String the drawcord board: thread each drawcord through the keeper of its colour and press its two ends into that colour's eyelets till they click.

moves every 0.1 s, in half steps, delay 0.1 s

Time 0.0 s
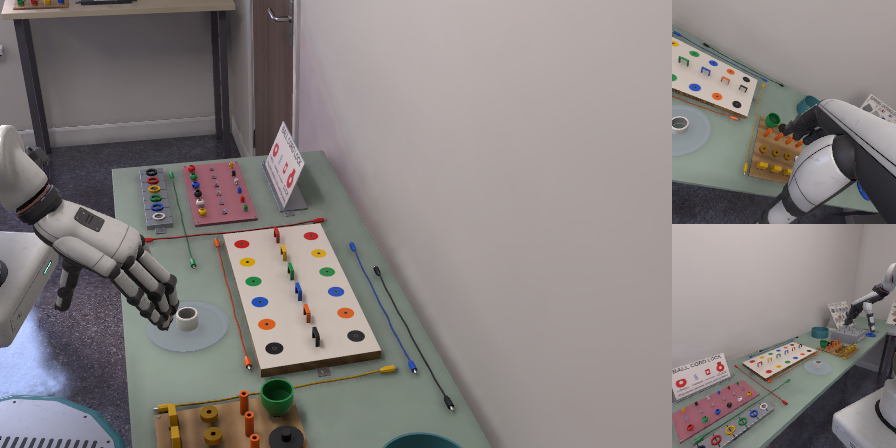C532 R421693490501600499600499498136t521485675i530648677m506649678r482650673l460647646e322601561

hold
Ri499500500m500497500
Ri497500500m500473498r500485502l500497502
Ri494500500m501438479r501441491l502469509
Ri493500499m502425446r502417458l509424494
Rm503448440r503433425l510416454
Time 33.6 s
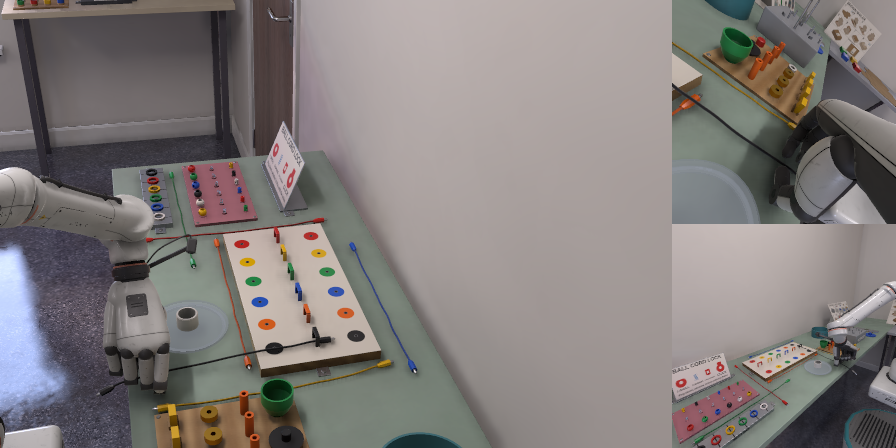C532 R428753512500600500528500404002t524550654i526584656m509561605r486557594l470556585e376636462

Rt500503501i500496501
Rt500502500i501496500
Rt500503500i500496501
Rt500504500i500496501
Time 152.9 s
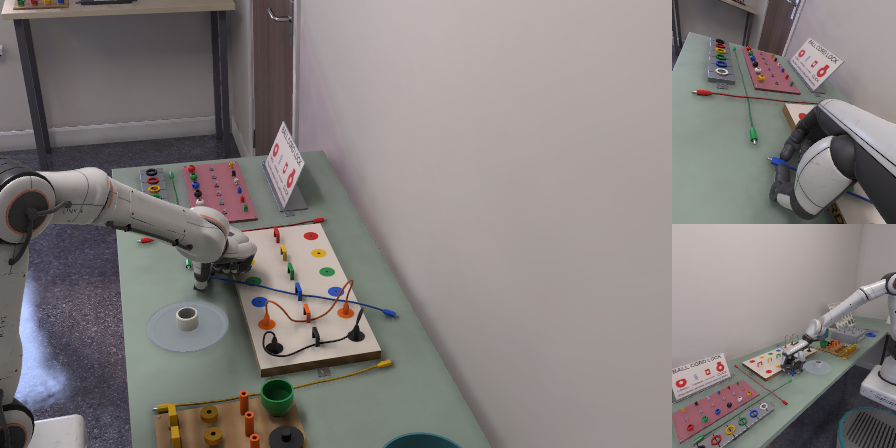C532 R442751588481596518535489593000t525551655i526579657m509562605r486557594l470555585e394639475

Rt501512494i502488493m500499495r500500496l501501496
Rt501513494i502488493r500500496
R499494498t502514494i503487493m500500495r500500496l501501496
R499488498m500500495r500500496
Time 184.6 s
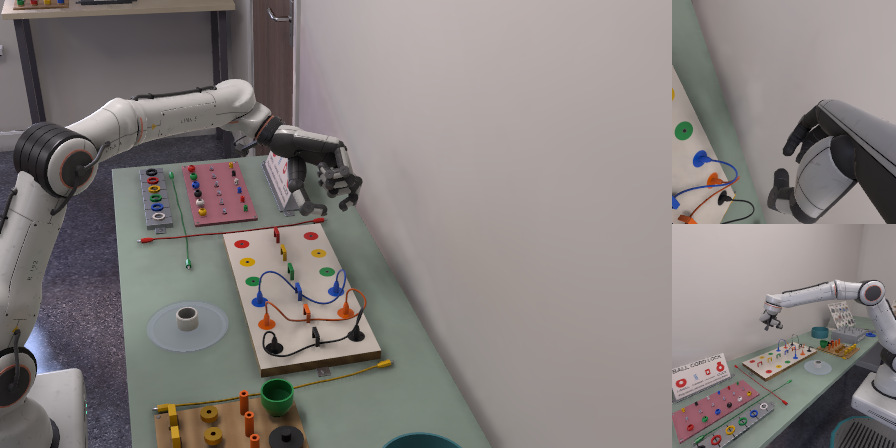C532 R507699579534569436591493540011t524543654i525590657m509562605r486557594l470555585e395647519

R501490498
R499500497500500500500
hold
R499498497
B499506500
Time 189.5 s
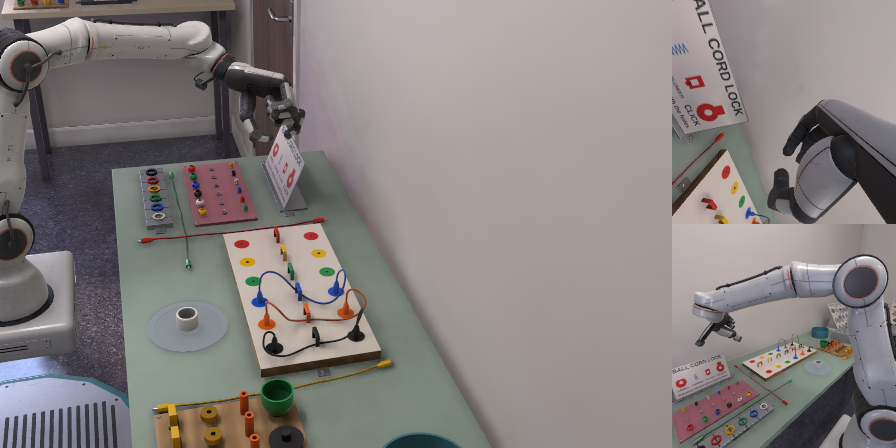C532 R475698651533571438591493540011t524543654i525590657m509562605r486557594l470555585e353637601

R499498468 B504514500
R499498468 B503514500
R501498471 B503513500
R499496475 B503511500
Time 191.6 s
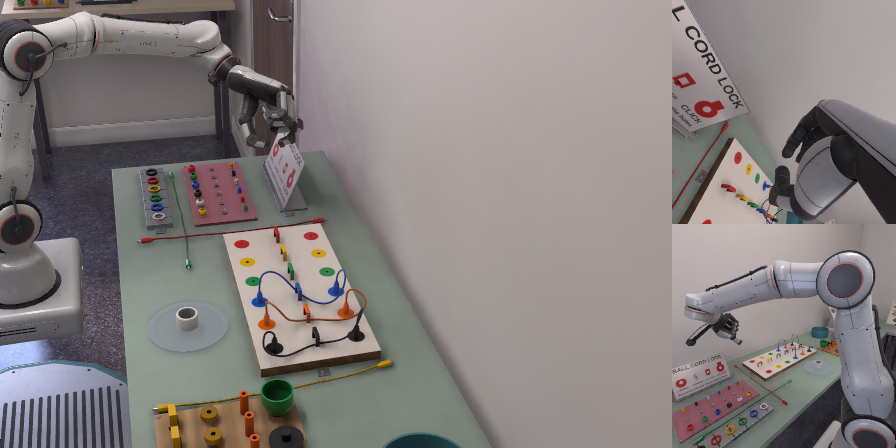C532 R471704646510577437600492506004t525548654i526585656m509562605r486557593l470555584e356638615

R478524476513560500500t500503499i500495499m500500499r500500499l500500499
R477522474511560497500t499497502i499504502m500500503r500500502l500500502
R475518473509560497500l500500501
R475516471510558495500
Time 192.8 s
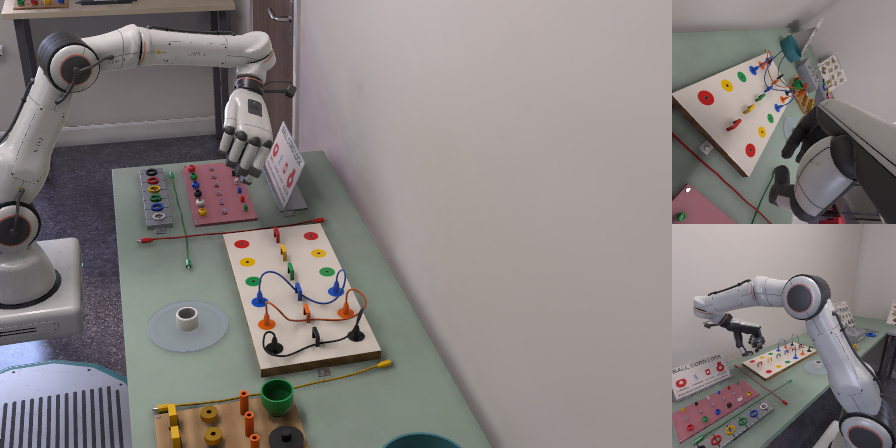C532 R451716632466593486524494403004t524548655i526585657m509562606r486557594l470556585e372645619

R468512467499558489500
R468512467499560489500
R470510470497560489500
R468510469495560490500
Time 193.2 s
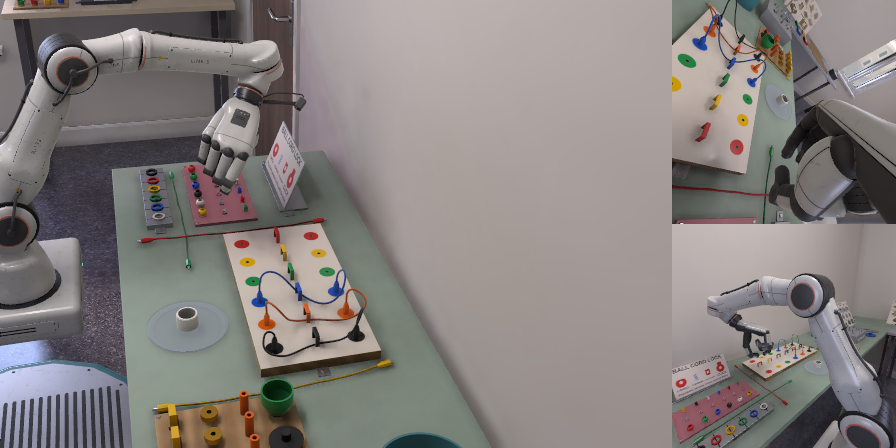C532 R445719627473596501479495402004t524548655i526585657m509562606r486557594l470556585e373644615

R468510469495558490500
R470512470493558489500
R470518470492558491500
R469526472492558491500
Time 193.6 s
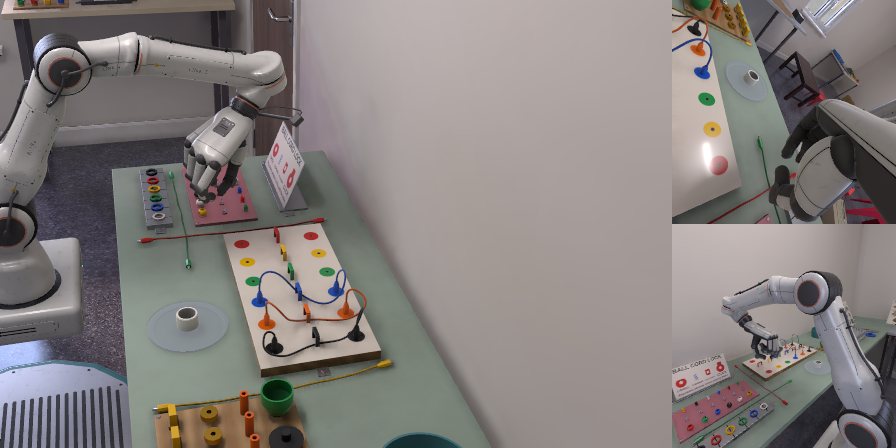C532 R440721621482598506443494418004t524548655i526585657m509562606r486557594l470556585e372643611

R469542472490558491500
R471556472491558489500
R473570473493558489500
R474576475493554489500
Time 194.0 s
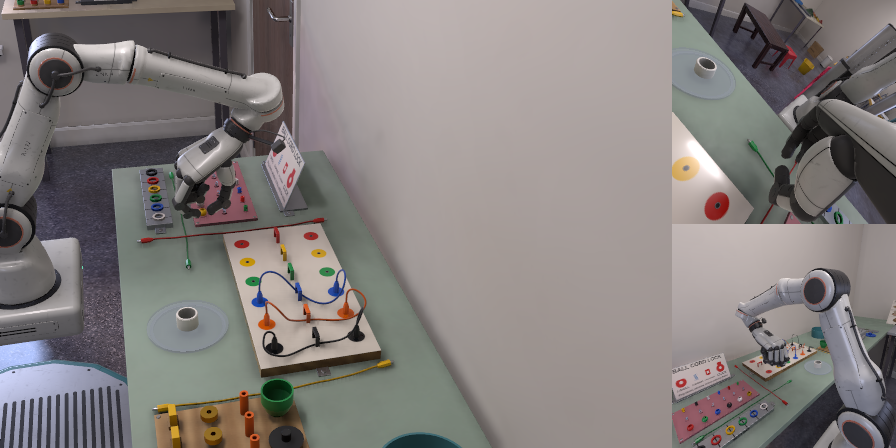C532 R434733615494600505410497457004t524548655i526585657m509562606r486557594l470556585e370641605

R479566481492544491500
R483546486495532494500
R492522491499516496500
R497504495501504498500
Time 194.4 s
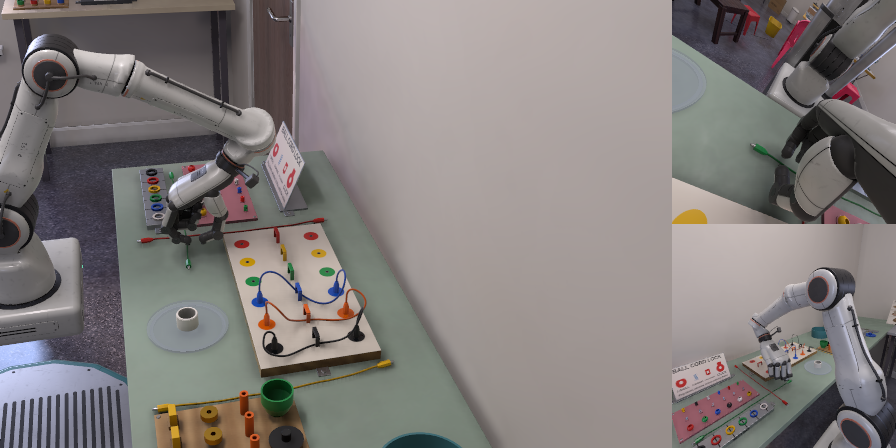C532 R431745611500600501401500484004t524548655i526585657m509562606r486557594l470556585e370641603

hold
R498498499500500500500
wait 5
R500500500
hold
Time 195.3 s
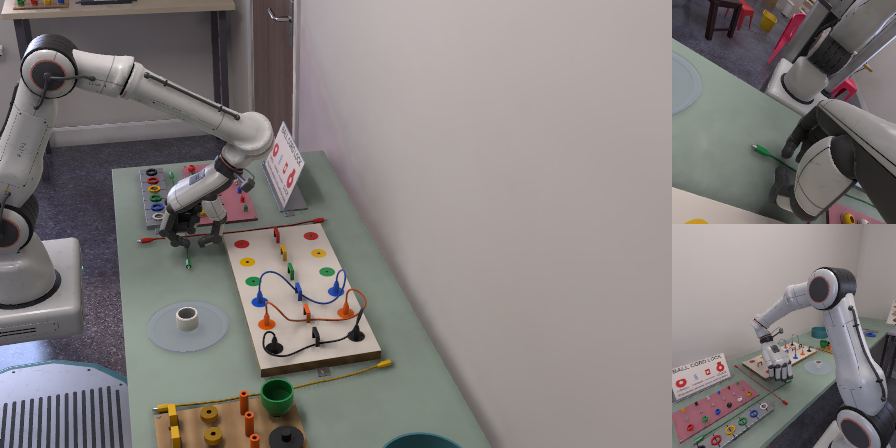C532 R431746611500600501401500487004t524548655i526585657m509562606r486557594l470556585e369641603

hold
R498498499
hold
R495504496500498500500
R486512491500492500500
R481520488500490500500
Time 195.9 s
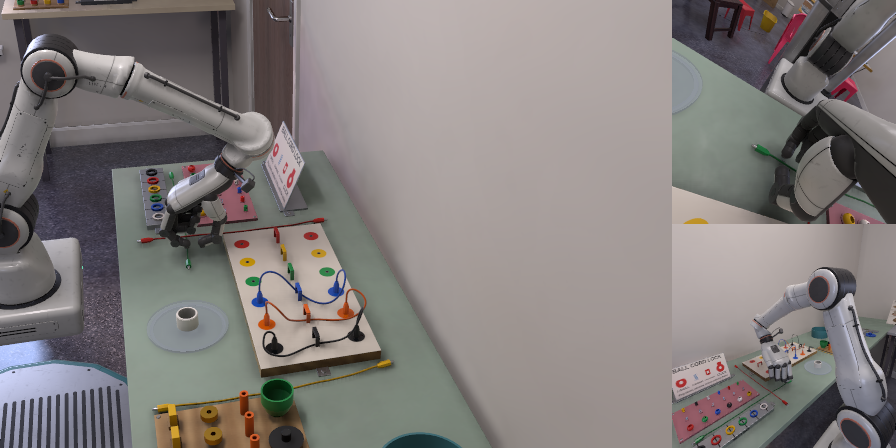C532 R430747610500600500401500485004t524548655i526585657m509562606r486557594l470556585e369641603

R482524490500492500500
R487522494
R492516498
R497510497
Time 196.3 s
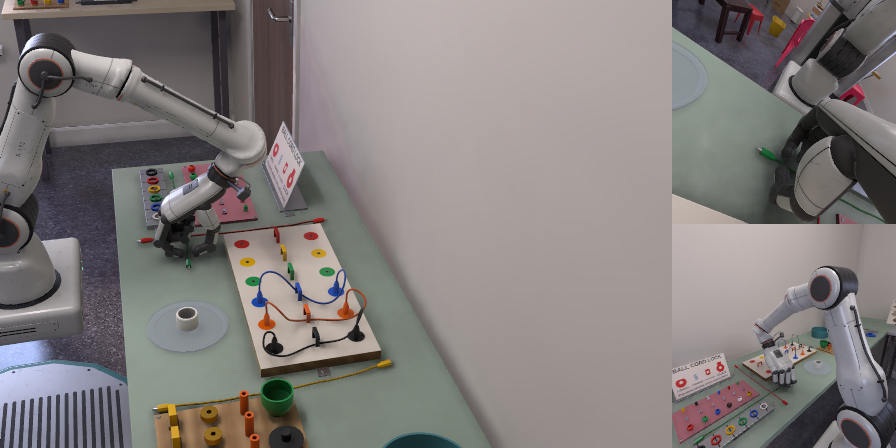C532 R427752609500600500402500480004t524548655i526585657m509562606r486557594l470556585e368641603

hold
hold
Rt500503500i500498501
Rt500505500i500496501
Rt500505500i500495500
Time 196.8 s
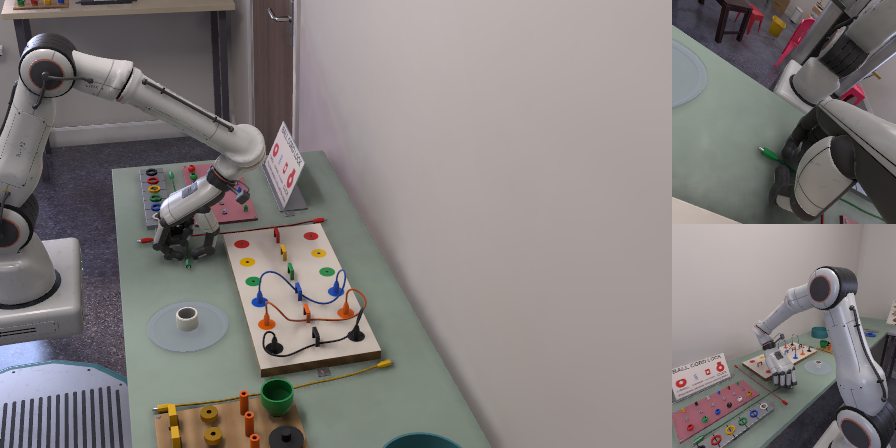C532 R427753609500600500402500481002t525550655i526583656m509562606r486557594l470556585e369641603

Rt500504500i500495500
Rt500503500i501495500
Rt500503500i501496501
Rt500504500i501496501
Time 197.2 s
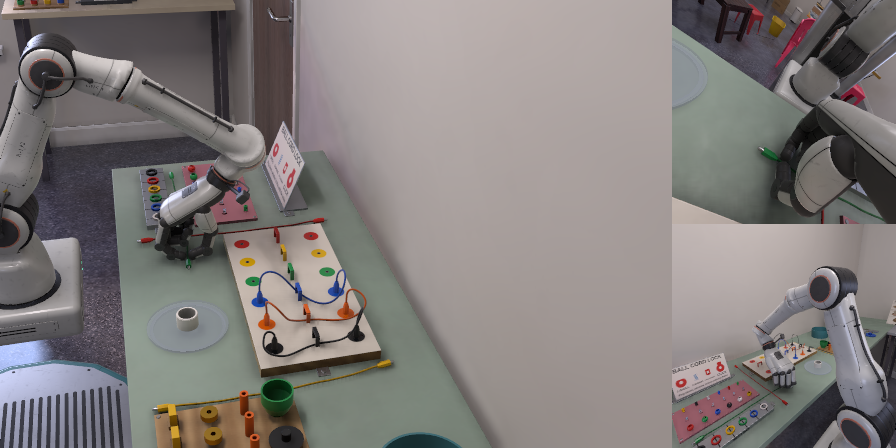C532 R427753609500600500402500481000t525555655i527577656m509562606r486557594l470556585e369641603

Rt500504500i500495500
Rt500505499i500495499
R500502500t500502498i500499499
Rt501505497i501495498m500500498r500500499l500500499
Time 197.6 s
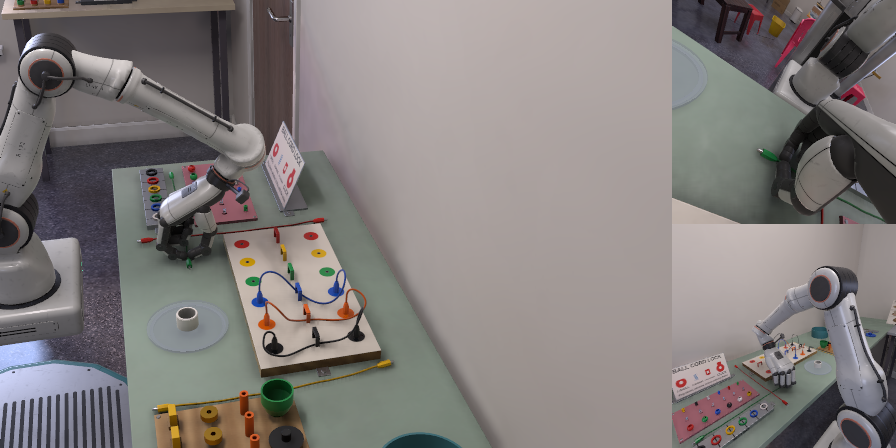C532 R427753609500600500402500481000t525557656i526575657m509562606r486557594l470556585e369641603

Rt501508495i502492496m500499495r500500496l501500496
Rt501510495i502490495
R498494499m500500495r500500496l501501496
R499488496501496498500m500500495r500500496l501501496
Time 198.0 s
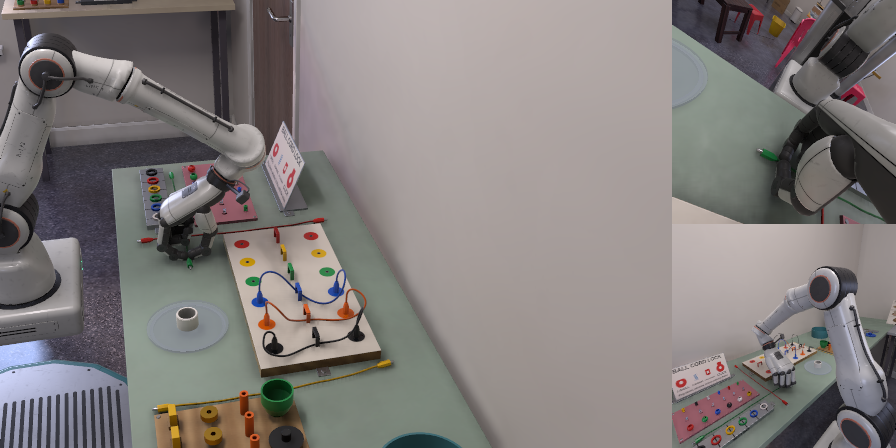C532 R427753609500600500402500481000t525557655i528574656m509561601r486557590l470556581e369641603

R505484478501482498500m500500496r500500496
R511484457500466500500m500500496r500501496l500501497
R518486443499452502500m500500496r500501496l500501497
R524486436500442500500m500500496r499501496l500501497
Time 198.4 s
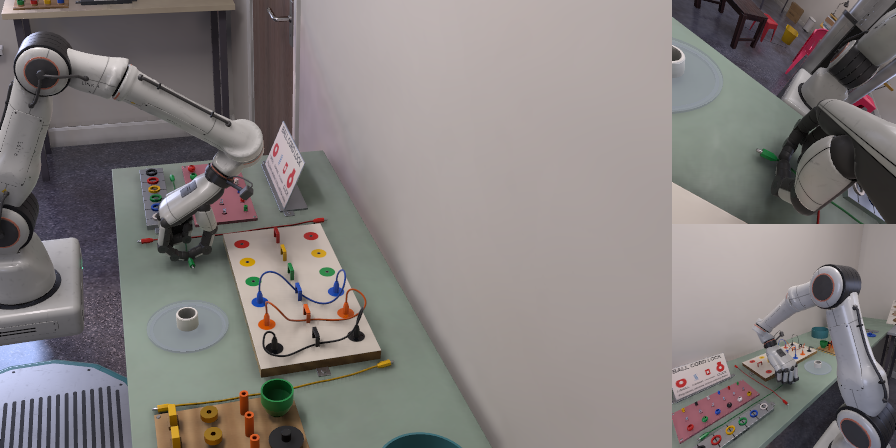C532 R429750602501600501407501463000t525558655i528574656m509562595r486557585l470557576e366640602

R528486437498438499500m500501496r499501497l500501497
R530484442498438499500m500501497r499501497
R536486452498438499500m500502498r500502498l500501498
R540486458496436499500m500502498
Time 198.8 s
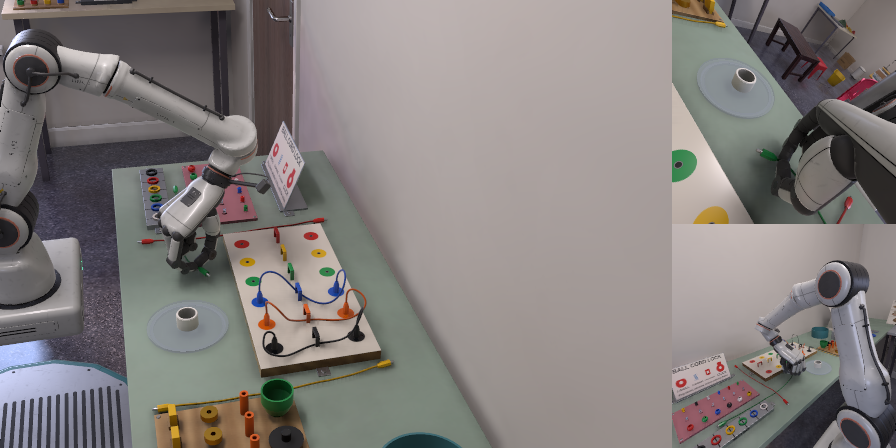C532 R435747589500600502434502425000t525558655i528574656m509563590r486558580l469559573e361638601

R544486466497438497500r500502499
R551488472499438497500r499502499
R555492479499440497500
R557494486499444497500
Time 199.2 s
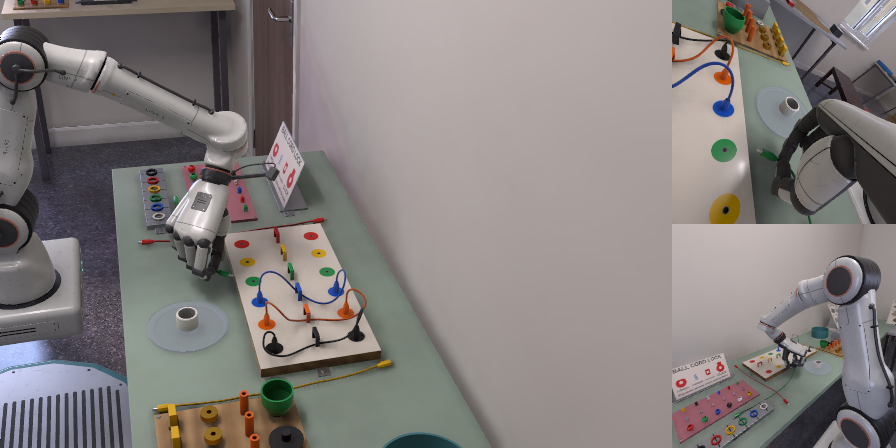C532 R444745583500600502471501404000t525558655i528574656m509564589r486560579l469559572e357637600

R557498493497452497500
R560502496499458497500
R562506503499464497500
R559508506499470496500
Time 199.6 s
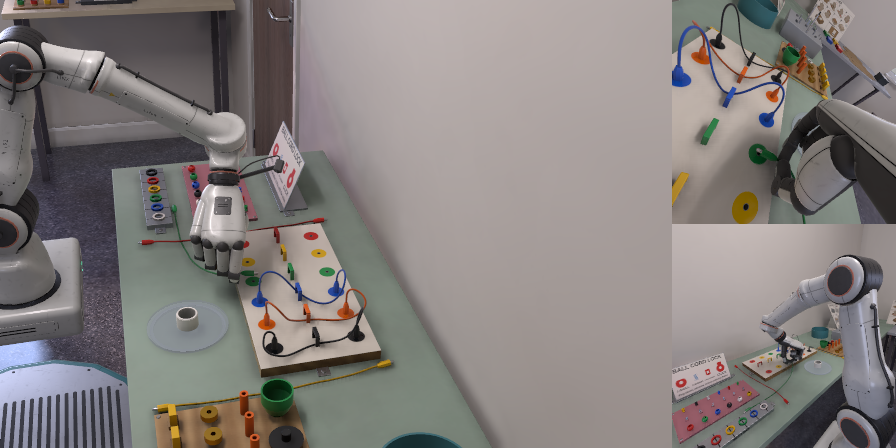C532 R459744581499600501511501401000t526558655i528574656m509564589r485561579l469559572e359637600

R546508506501478496500
R532504504501484496500
R516502501
R506500500501498498500
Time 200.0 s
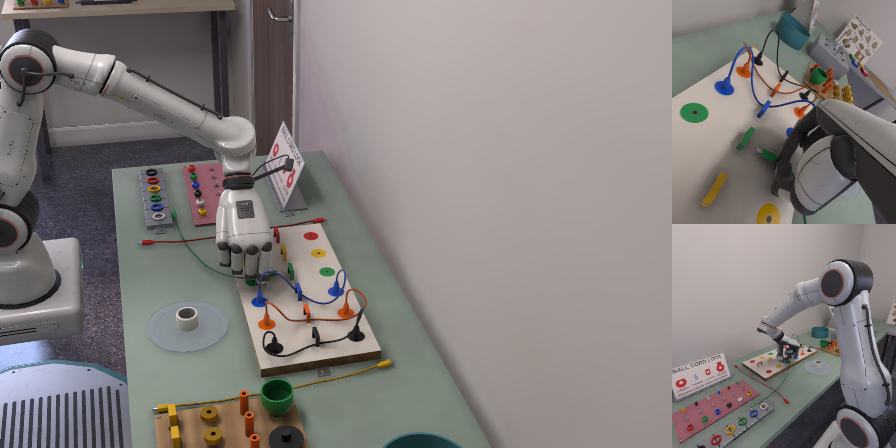C532 R468746582499600500526501403000t526558655i528574656m509564589r485561579l469559572e362638600

R500498500
hold
hold
hold
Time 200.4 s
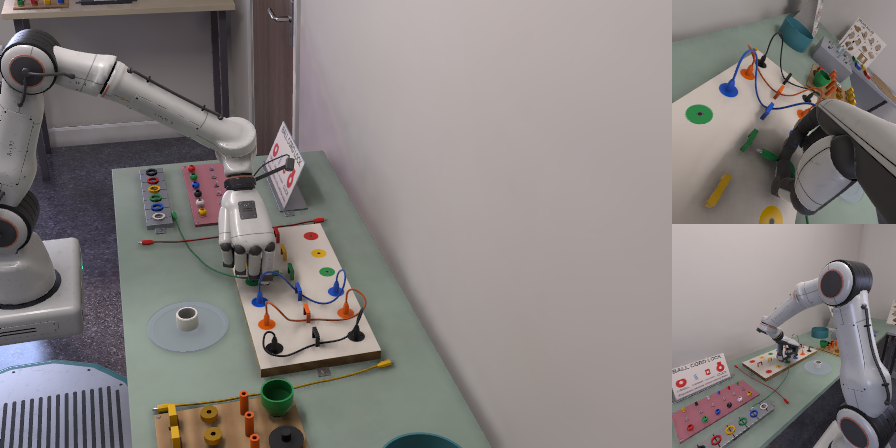C532 R468746582500600501527501404000t526558655i528574656m509564589r485561579l469559572e362638600

hold
hold
R504500501
R512500502
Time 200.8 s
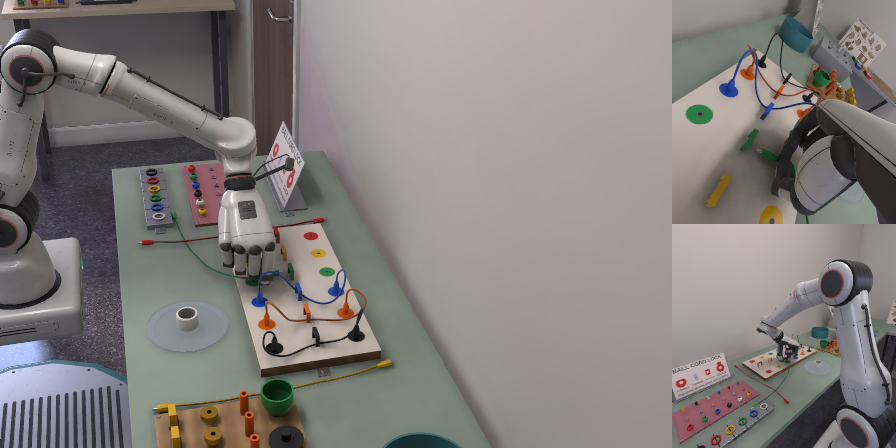C532 R469746582500600501527501404000t526558655i528574656m509564589r485561579l469559572e362638600

R518500502
R522500503
R524500505
R523500507
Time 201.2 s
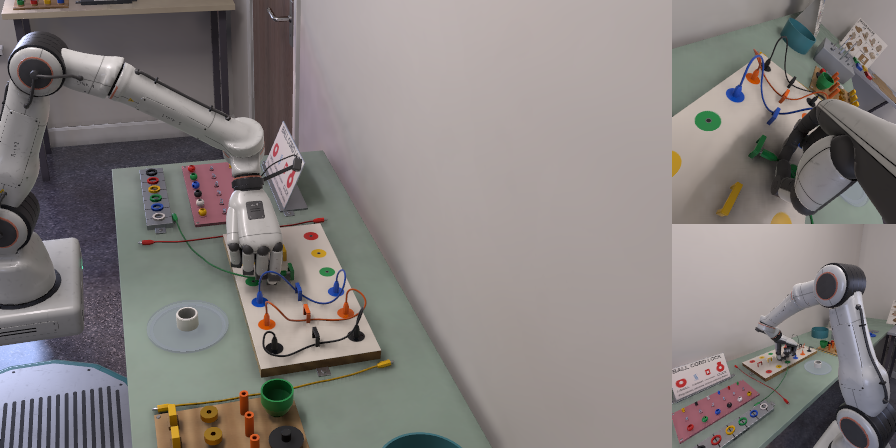C532 R474746583500600501527501404000t526558655i528574656m509564589r485561579l469559572e367640601

R521500507
R520500504
R518500503
R515500505
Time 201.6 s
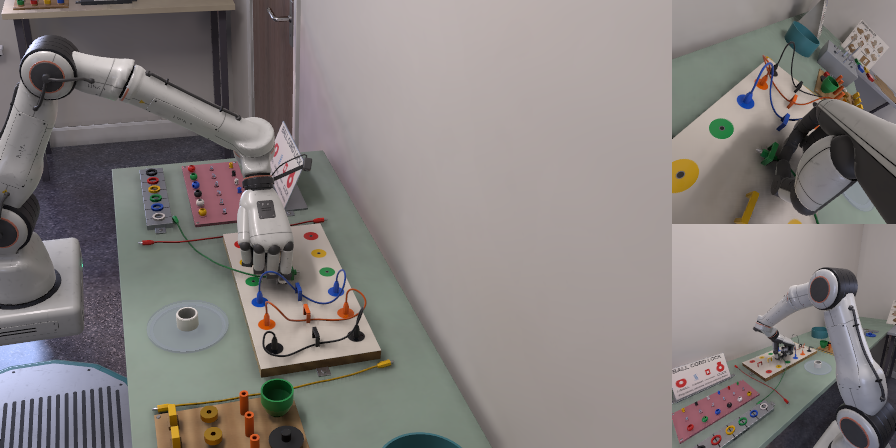C532 R478747584500600501527501404000t526558655i528574656m509564589r485561579l469559572e370641602

R513498504
R508498502
hold
R500498500t500508496i500493496
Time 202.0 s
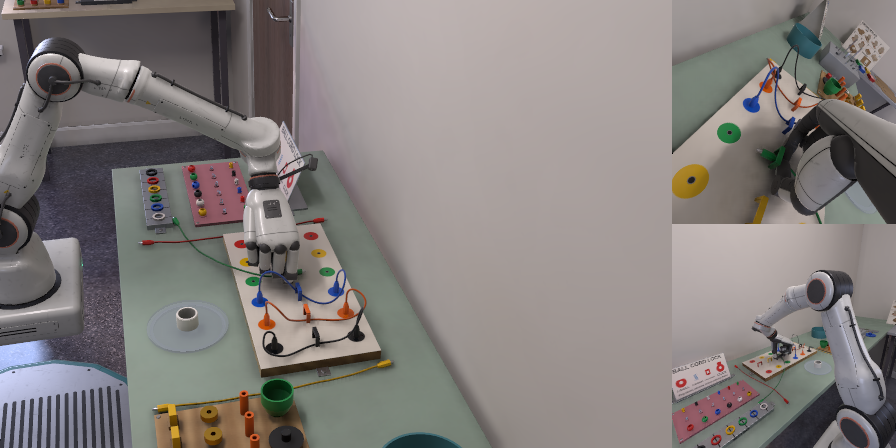C532 R481747585500600501527501404000t526558655i528574656m509564589r485561579l469559572e373642602

Rt500505498i500496498
Rt500504498
Rm500499501l500500501
Ri500497498r500500501
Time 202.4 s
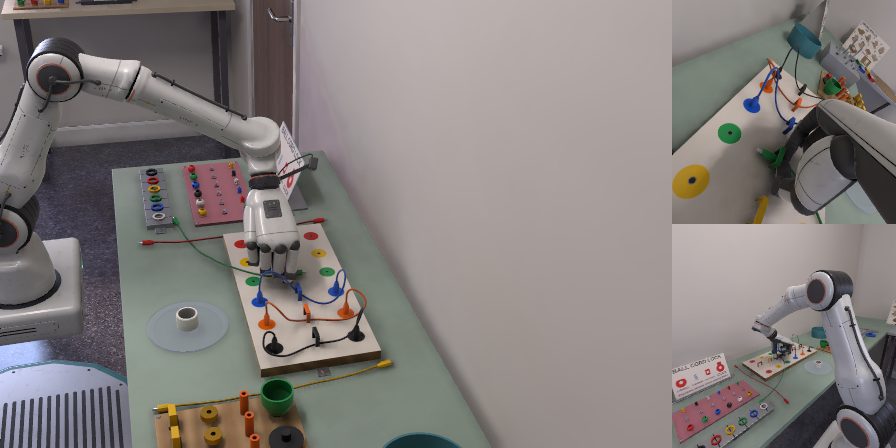C532 R481747585500600501527501404000t525557655i527574656m509564589r485561579l469559572e373642602

Rl501500501
Rm500500501
hold
Rt500504498
Rt500499499i500502500m500500503r500499502l501499502
Rt500492499i499510500m500499506r500497509l501497508
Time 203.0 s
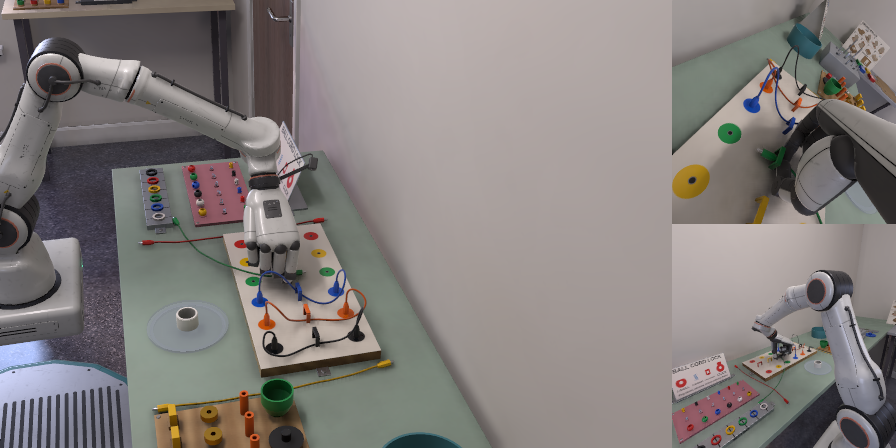C532 R481747585500600501527501404000t525557655i527574656m509563590r486561580l469559573e373642602

Rt500488500i499513500m500499508r500498507l501497510
Rt500490500i499511500
Ri499505500r500500503l501499504
Rm499500507
